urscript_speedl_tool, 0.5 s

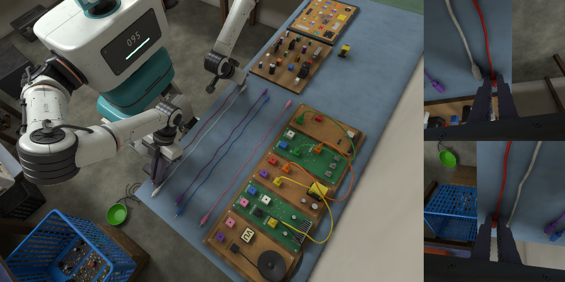R -264 725 238, -35 82 -45, 79 0 -61, 10. L 52 725 652, 34 82 46, -80 0 60, 10. Base. Camera 745, -9 89 45, 100 10 0

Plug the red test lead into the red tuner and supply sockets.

speedl(in_tool([-0.049, 0.028, -0.181, -0.07, 0.40, 0.28]), a=5) # right
rq_move(254) # right
speedl(in_tool([-0.099, -0.036, -0.146, 0.05, 0.41, -0.29]), a=5) # left
rq_move(254) # left
set_base([0.000, 0.000, 0.000])
